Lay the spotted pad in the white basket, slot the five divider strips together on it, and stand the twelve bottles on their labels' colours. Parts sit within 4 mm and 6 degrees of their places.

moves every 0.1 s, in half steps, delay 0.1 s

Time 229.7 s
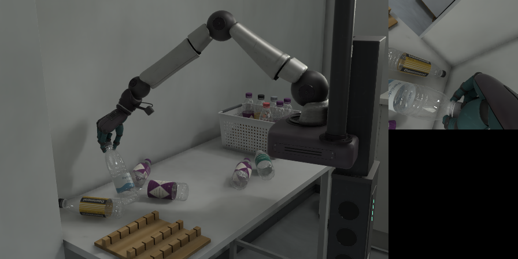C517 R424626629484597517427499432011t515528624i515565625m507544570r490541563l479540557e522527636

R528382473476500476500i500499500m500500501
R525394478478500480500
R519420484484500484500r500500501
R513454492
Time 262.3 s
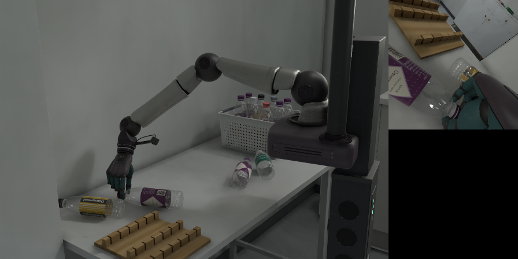C517 R436666616500600500474500403013t516527624i515566626m506543574r490540566l478539559e512562644

Rt500503499i500496499m500500499
Rt500505499i500495499m500500497r500500497l501500498
hold
Rt500506499i501494499m500500497l501500497
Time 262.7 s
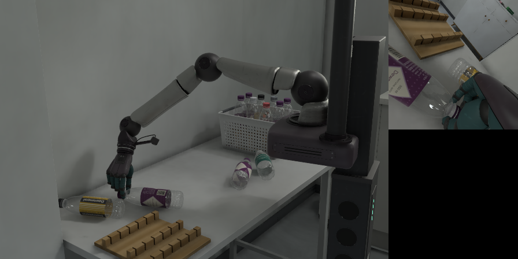C517 R436666616500600500474500403011t515527624i515564626m506543573r490540565l479539559e512562644

Rt500507499m500500497r500500497
Ri501494498m500500497l500500498
Ri501493498m500500497r500501497l500500498
Rt500507498m500500497l500501498
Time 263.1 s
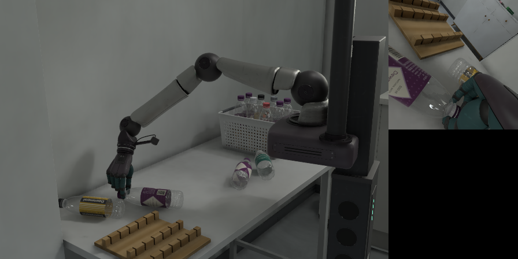C517 R436666616500600500474500403011t515528624i515564626m507544569r490540562l479539556e512562644

R508482499t500505499i500495499
R518454495i500496499m500500499r500501499
R531422495m500500501r500501500
R543398491
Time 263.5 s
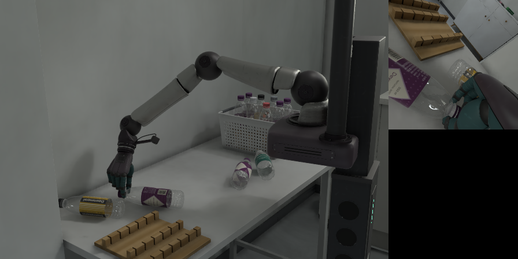C517 R437663616500600500474500403011t515528624i515564626m507544567r490541560l478540554e512560645

R554388486t501504499i501496499r500500501l500500501
R566386483i501497499m500500501r500500502
R571390482t500503499m500500502l501499502
R577392481r500500502
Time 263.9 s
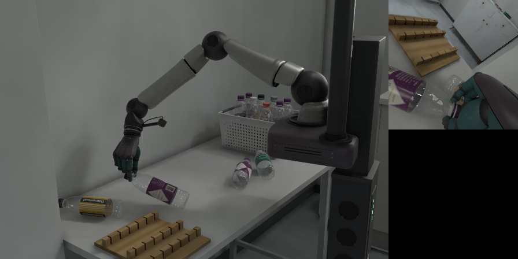C517 R445646614500600500474500403011t515528624i515564626m507544568r490541560l478541555e519542647

R573392483i500497500m500500502
R566388483t501502500i500498500r500500501l500500501
R556382486m499500502r500500501e568408477
R551378487l500500501
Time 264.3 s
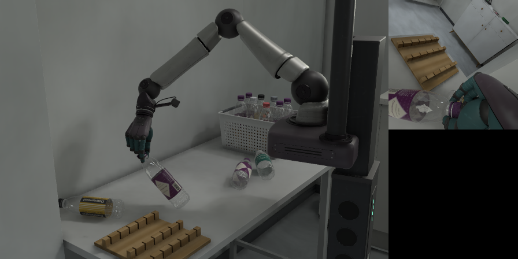C517 R457628611499600500474500403011t515528624i515564626m507543570r490541562l479540556e531524647

R544384489
R539396490m500500501r500500501
R529424493
R517456497
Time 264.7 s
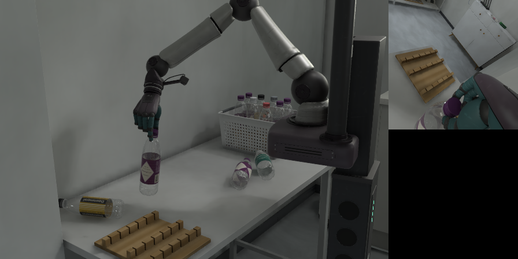C517 R464609608500600500474500403012t516527625i516564626m506543571r490541563l479540557e542510642

hold
R504496501t500502499
hold
hold
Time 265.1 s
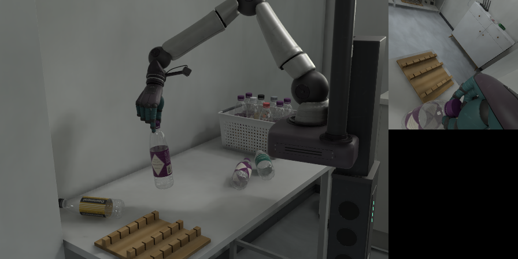C517 R466604608500600500474500403011t516527625i516564626m506543572r490541564l479540557e545508641

hold
R524488522500508500500t500504500i500496499
R546476547500516500500t500505500i500495499m500500499r500500499
R572462575500526500500t500505499m500500498r500500498l500500499
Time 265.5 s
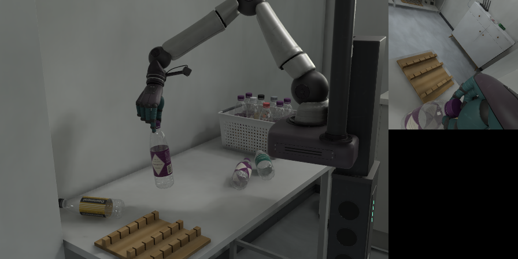C517 R466604608500600500473500404011t516528624i515564626m506543572r490541564l479540557e546507641

R587456588500532500500t500505499i501495499m500500497l500500498
R596454597500536500500r500500498
R598454598500536500500
R599452599500536500500
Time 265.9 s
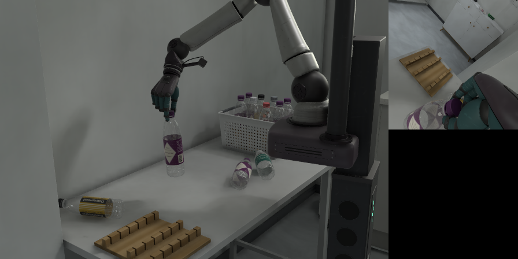C517 R479597622500600500458500409011t515528624i516564626m506543569r490541562l478540556e562499640

R596452599500536500500
R598452598500536500500
R596454599500536500500
R598452598500536500500
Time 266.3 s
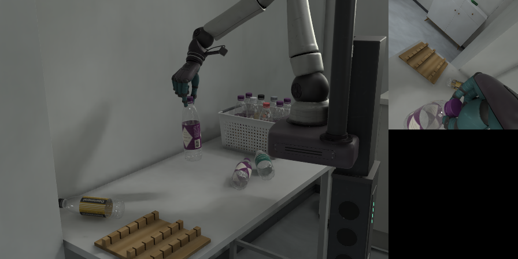C517 R495589638499600500440499420011t515528624i516564626m506543569r490541561l478540555e577492632

R599452599500536500500
R598452598500536500500
R598452598498536499500
R596452599498536499500
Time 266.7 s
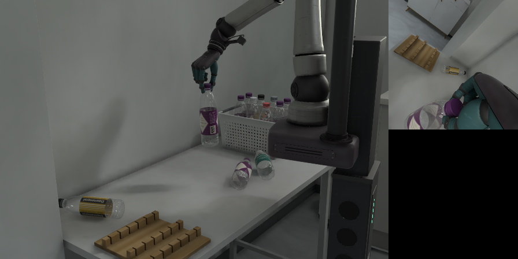C517 R511582655499600500424499435011t515528624i516564626m506543569r490541561l478540555e586489622

R598452601500536500500
R599454599500536500500
R598454598500536500500
R598452598500536500500
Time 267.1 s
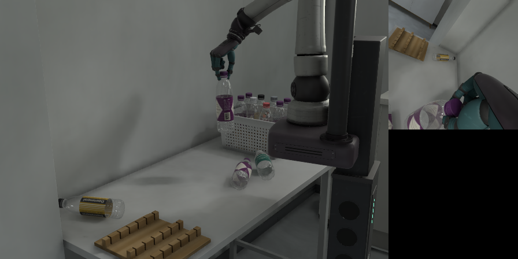C517 R527574671498600500412498452011t515528624i516564626m506543569r490541561l478540555e588488617

R596452599500536500500
R598454598500536500500
R598456598500536500500
R599460599500536500500
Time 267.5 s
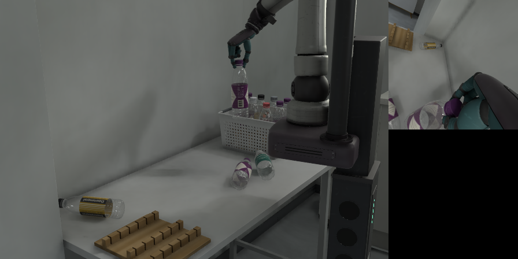C517 R543566688498600500404498471011t515528624i516564626m506543569r490541561l478540555e590488618

R598468601500536500500
R600480602500536500500
R601490603498536499500
R601496603500536500500
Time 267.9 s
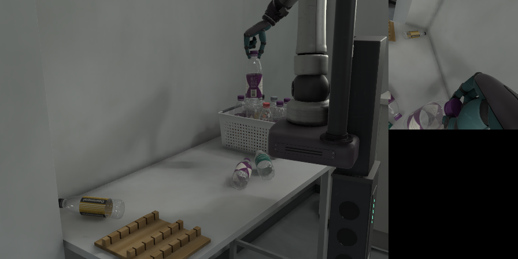C517 R559560704497600500400497492011t515528624i516564626m506543569r490541561l478540555e591489625

R600500602501536498500
R589502589501532498500
R572502572501526498500
R545502544500516500500
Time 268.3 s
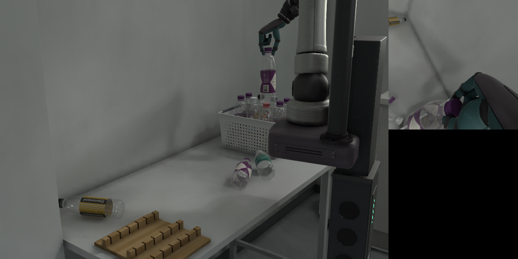C517 R575560721498600500401498512011t515528624i516564626m506543569r490541561l478540555e595493636

R522500520
hold
hold
hold
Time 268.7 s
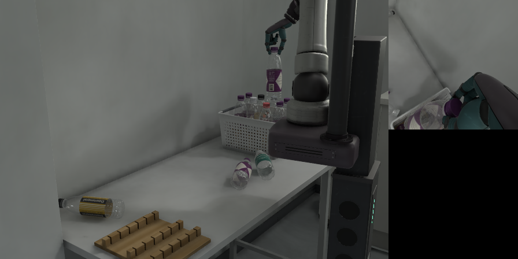C517 R581560727498600500402498519011t515528624i516564626m506543569r490541561l478540555e597494640

hold
hold
R498500496
hold
R498500496
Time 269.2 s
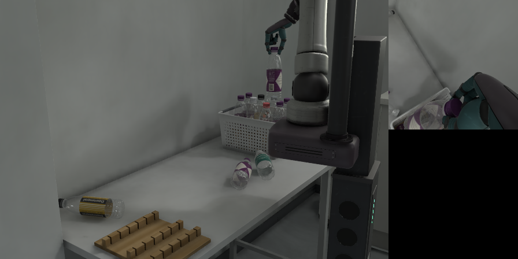C517 R581560727498600500402498519011t515528624i516564626m506543569r490541561l478540555e597494640

hold
hold
R498524496507500500500
R498554496512500501500
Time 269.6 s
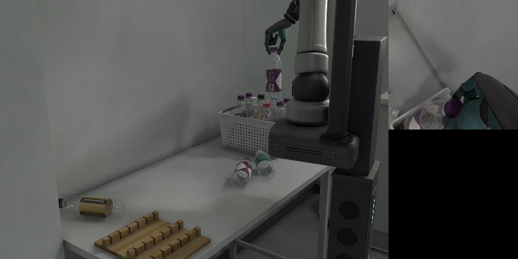C517 R581561727498600500402498519011t515528624i516564626m506543569r490541561l478540555e596494640

R498590496
R500612497507500500500t502505499
R500626497
R500628497
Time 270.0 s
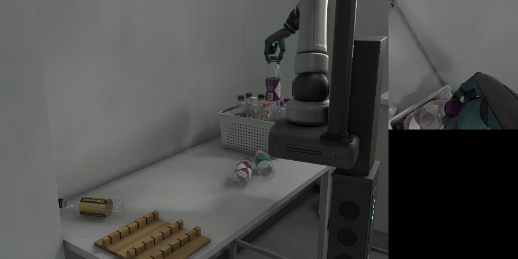C517 R580573727497600505402496519011t516528624i516564626m506543569r490541561l478540555e597495640

R500620497
R500606497
R501592498
R501584498
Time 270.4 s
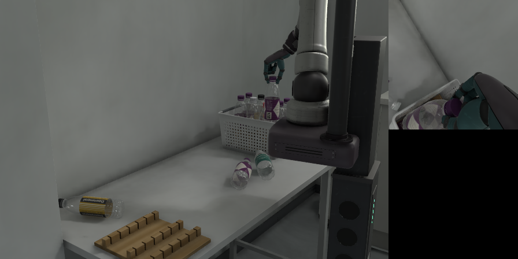C517 R580593727497600506402496519011t517528624i516564626m506543569r490541561l478540555e599498647

R500584497t499505499
R500588497
R501588496
R502582497
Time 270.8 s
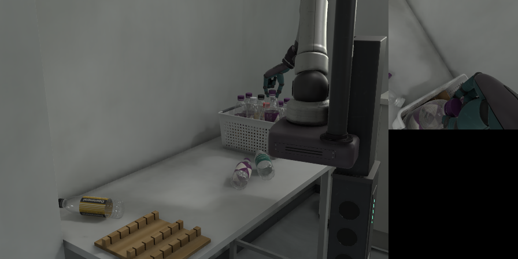C517 R580607727497600506402496519011t516528624i516564626m506543569r490541561l478540555e601502654

R501564498
R500546497t500503499i500496499
R500526497t500501500i500499500
Rt500499500i500501500
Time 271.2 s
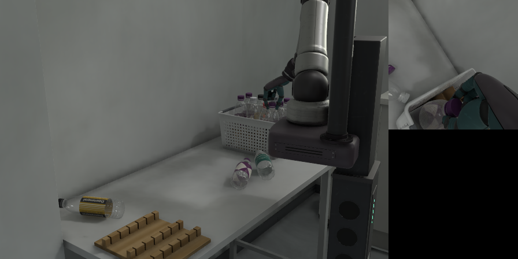C517 R580620727497600506402496519011t516528624i516564626m506543569r490541561l478540555e603507660

Rt500497500i500503500
Rt500495500i500505500
Rt500489500i500512500m500500502r500500502l500500502
Rt500493500i500509500
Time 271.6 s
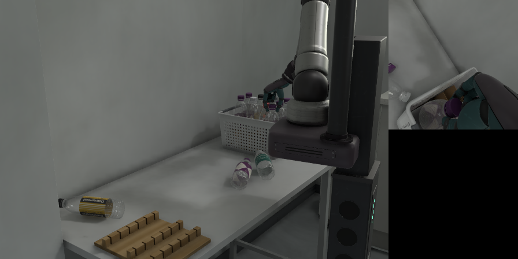C517 R580621727498600506402496519015t515525624i516567626m506543569r490541561l478540555e604508661

Rt500496500m500500502
Ri500500499m500500504r500500502l500500502
hold
Rr500500502
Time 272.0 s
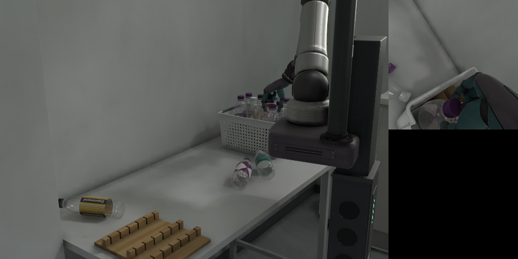C517 R580621727498600506402496519026t515518625i516575626m506543572r490541563l478540558e604508661

Ri499500500r500500502l501500501
hold
hold
hold
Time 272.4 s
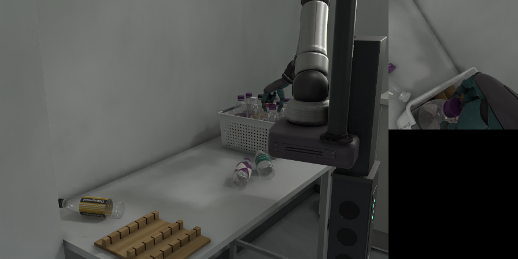C517 R580621727498600506402496519026t515518625i515575625m506543574r490541566l479539559e604508661

hold
hold
R502500497t499501500i500499500
R504500498t500506499i501495499m500500499r500500499l500500499
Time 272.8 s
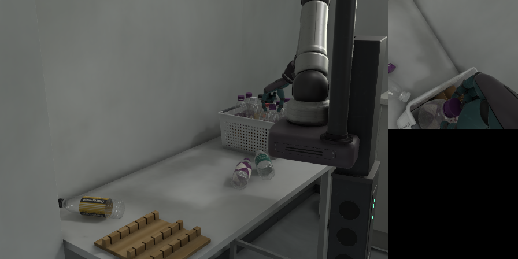C517 R580621727498600506402496519026t515518625i515575625m506543574r490541566l479539559e604508661

Rt500505500i500495500m500501500r500499500l500499500
Rt500505500
Rt500503500i500497500m500500501r500500501l500500501
Rt500504500i500496500
Rt500504500i500496500
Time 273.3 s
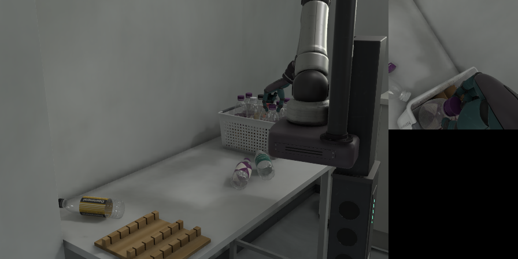C517 R581621727498600506402496519018t515524624i515570625m506544574r490540566l479539559e604508661

Rt500504500i500496500
Rt500504500i500496500
Rt500504500i500496500
Rt499500500i500499500
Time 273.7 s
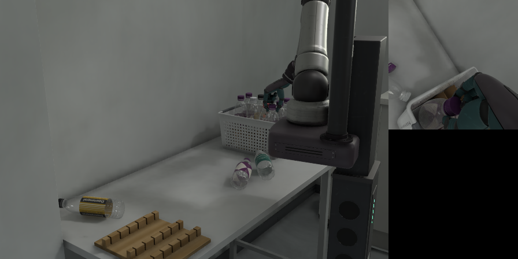C517 R581621727498600506402496519011t515528624i515566625m506543574r490540567l479539560e604508661

Rt500504499i500496499m500500498r500500498l500500499
Rt500503499m500500497r500500497l500500497
R501498498t500505499i500495499m500500497
R501494498m500500497r500500497l501500497
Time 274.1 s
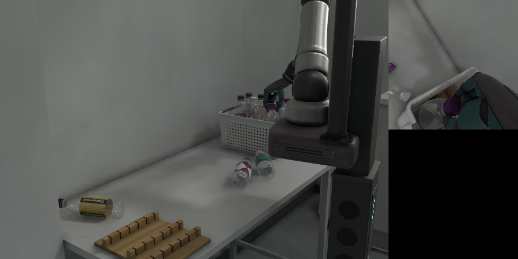C517 R581621727498600506402496519010t515529624i515565625m506543573r490540565l478539559e604508661

R501488498m500500497l501501498
R500488500t501505499m500500497r499501498
R499492502r499501498l500501499
R499496502i501496499l500500499
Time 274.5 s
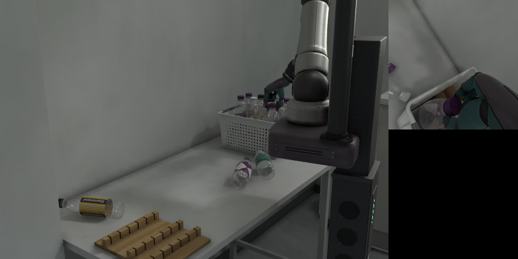C517 R581620727497600506402496519010t515529624i515564625m507544569r490541562l479540556e604508660

Rm500500499
R500500500l500500499
R501504498t500506499i500495499r500501499
R501506498m500500499
